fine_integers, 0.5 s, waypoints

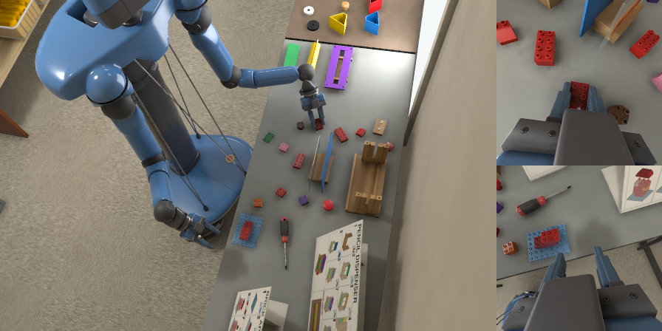R 493 -358 117, 66 17 -74, 25 -97 0, 50. L 534 316 23, 53 -43 -73, -63 -78 0, 31. Base. Camera 1080 -596 1779, -35 30 -89, 81 57 -13
49261,-35813,11697,-28197,-3598,-11004,5043,53436,31557,2340,25529,-9088,10162,3050,0,0,0

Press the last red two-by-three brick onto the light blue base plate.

49275,-35806,11687,-28198,-3599,-11002,5043,53435,26765,5923,25203,-9665,10018,0,-5,-2,-1
